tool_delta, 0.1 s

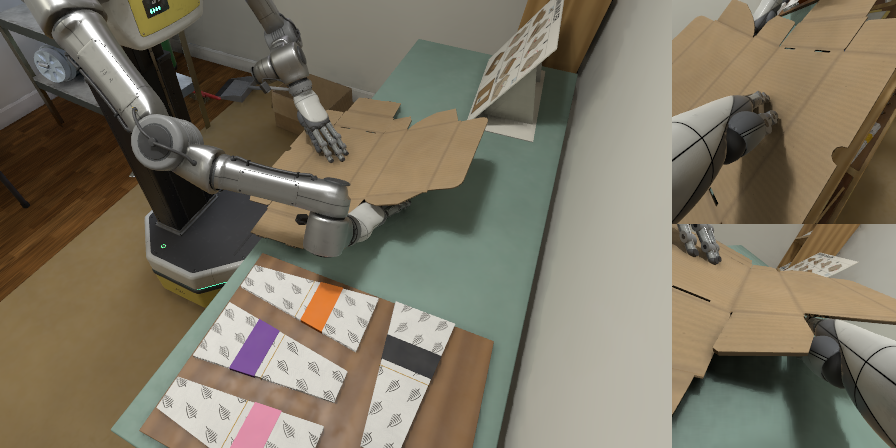R 82 753 609, 21 95 23, 65 -31 70, 39, tips 30 105 101, 29 155 105, 5 165 110, -19 157 105. L -66 737 915, 0 100 1, -61 0 79, 43, tips 31 -105 101, 29 -156 103, 4 -173 101, -19 -160 101. Base. Camera 1525, 0 76 65, 100 0 0

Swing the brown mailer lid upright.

R499501499500500500500i500500500r500499501 L499502517493501501486t500500500i500501501m501507509r500502503 B500500500
